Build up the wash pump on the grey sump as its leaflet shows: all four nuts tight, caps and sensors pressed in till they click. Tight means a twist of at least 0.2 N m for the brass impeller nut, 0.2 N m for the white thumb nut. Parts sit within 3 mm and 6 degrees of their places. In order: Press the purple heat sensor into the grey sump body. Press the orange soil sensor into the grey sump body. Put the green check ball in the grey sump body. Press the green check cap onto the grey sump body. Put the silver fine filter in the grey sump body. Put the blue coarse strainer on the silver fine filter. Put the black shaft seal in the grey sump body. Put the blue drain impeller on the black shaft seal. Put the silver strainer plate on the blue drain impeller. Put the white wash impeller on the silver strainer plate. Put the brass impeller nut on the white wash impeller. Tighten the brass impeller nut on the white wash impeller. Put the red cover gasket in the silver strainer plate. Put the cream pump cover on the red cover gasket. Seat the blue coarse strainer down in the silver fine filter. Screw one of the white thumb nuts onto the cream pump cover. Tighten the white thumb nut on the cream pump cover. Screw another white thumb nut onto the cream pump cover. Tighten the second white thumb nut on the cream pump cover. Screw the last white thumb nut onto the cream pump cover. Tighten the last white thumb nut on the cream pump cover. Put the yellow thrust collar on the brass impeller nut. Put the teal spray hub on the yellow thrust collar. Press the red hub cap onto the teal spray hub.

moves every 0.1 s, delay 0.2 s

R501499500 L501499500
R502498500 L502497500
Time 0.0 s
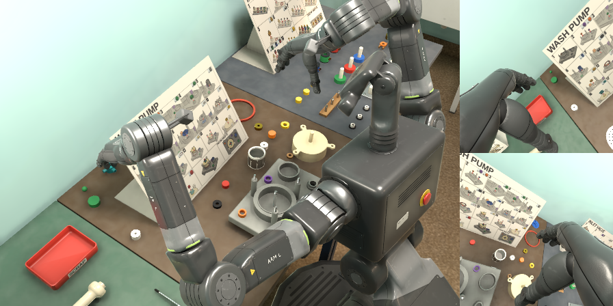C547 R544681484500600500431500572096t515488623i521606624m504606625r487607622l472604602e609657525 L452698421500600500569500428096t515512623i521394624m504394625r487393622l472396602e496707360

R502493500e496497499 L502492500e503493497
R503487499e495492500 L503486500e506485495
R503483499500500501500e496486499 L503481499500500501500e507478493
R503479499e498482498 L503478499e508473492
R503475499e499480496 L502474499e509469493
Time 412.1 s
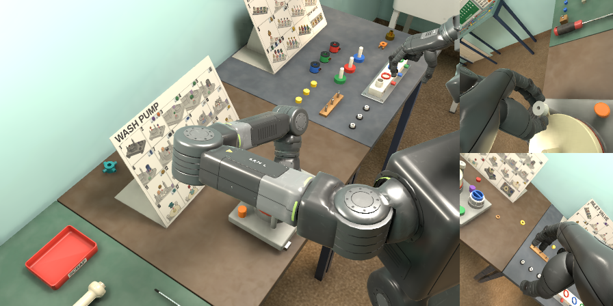C547 R622697508500600500410500544062t515509624i524585626m506585625r490540566l478539560e710681473 L533745437499600500486499599024t515474624i525435626m507434626r490458556l478458551e486673408

L500499499501443499500t500502501r500501506l500501503
L500499499501444500500i500499500m500499501r500501504l501503504
L500499498500443499500t500499500i500502500r500500503l501502505e484500450
L499500498501444499500m500501500r500500502
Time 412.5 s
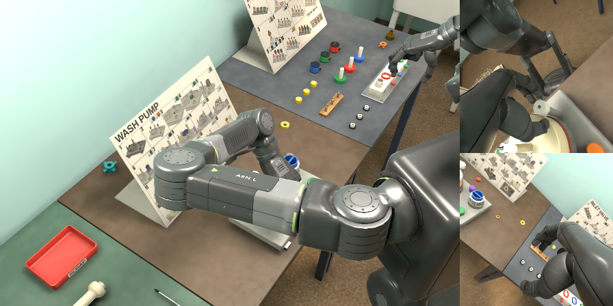C547 R622697508500600500410500544062t515509624i524585626m506585625r490540566l478539560e710681473 L533745437499600500419499558036t515478625i524427625m506428625r490460561l478460555e478674392

L499500498501445500500r500500502l500499503e490493450
L500499498501445500500r500500502l500500502
L501498499501446499500r500500502
L501499498501454499500r500500502
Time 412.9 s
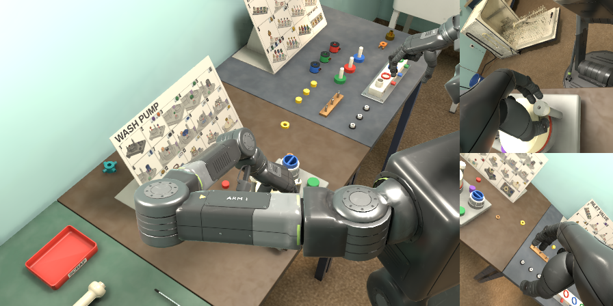C547 R622697508500600500410500544062t515509624i524585626m506585625r490540566l478539560e710681473 L533745437499600500401499483033t515477624i524429625m506429625r490460564l478461559e474672372

L501499498501461500500
L501499499501464500500
L502499499500464500500
L502500499500463499500e502512485
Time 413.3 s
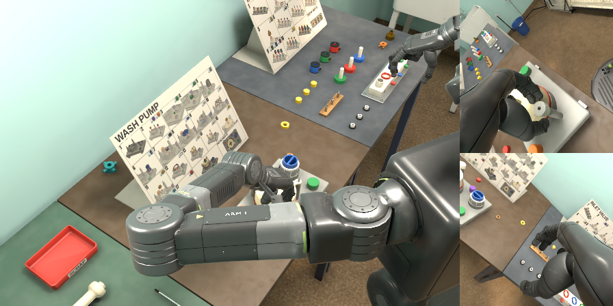C547 R622697508500600500410500544062t515509624i524585626m506585625r490540566l478539560e710681473 L533745437499600500428499431033t515477624i524429625m506429625r490460566l478461560e474671360

L501499500501465499500t500498500i500503500m500502500e504520488
L499499500501477500500t500496500i500505500m500504500
Li500505500m500504500
Lt499496500i500505500m500504500
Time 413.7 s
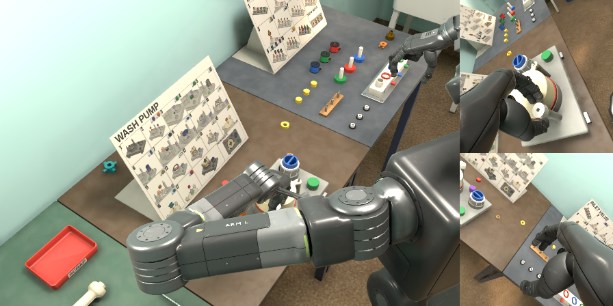C547 R622697508500600500410500544062t515509624i524585626m506585625r490540566l478539560e710682473 L533745436500600500465500406029t516475624i524431625m506431625r490460566l479461560e475677356

L500500500500500500500t499497500i500505500m500504500
Lt500501500i500505500m500504500
Li500505500m500504500
Li500501500m500504500
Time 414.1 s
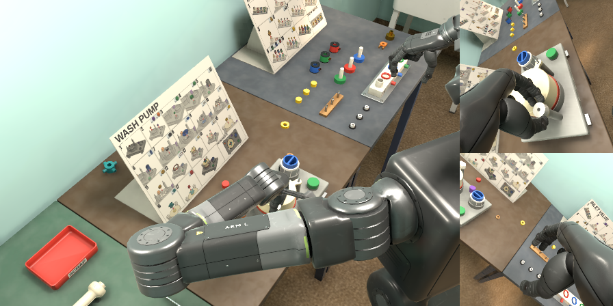C547 R622697508500600500410500544062t515509624i524585626m506585625r490540566l478539560e709682473 L533745436500600500466500406022t515473624i524437626m506436625r490460566l479461560e475677356

Lm500504500
L500500499500508500500m500505500
L500500499500521500500t500495499i499504499m500501499
L500500499499532500500t500491498i499507498m500503498r500499498l501499498
L500500499499536500500t501487497i499509498m500505497r500500497
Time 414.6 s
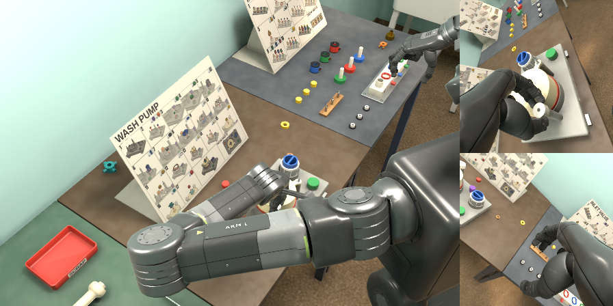C547 R622697508500600500410500544062t515509624i524585626m506585625r490540566l478539560e709682473 L533745436500600500459500409021t515475624i524438626m506439626r490460566l479461560e475676356

L500499500500537500500l501500497e498496516
L500499500501537500500r500500497l500500497
L500499500500541500500i498508497r500500497
L500499499500548501500t500489497r500500497l500500498
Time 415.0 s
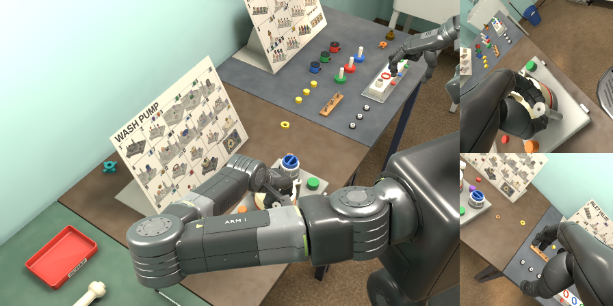C547 R622697508500600500410500544062t515509624i524585626m506585625r490540566l478539560e710681473 L533745437500600500421500439017t516472624i524439626m506440625r490460563l479461557e474674362

L499499500500554501500r500500497l500499498e503506544
L499499500500557500500
L499499500499557500500r500499497l500499498
L499499500500557501500e513503553
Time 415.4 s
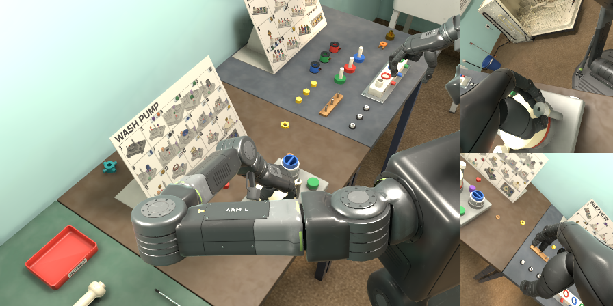C547 R622697508500600500410500544062t515509624i524585626m506585625r490540566l478539560e710681473 L533745436500600500400499503017t516471624i524438626m506440625r490460559l479460554e475677377

L499499500500557501500l500499498
L499499500500557501500r499499499e517495549
L499499501500556501500
L499499501500556502500e519494540
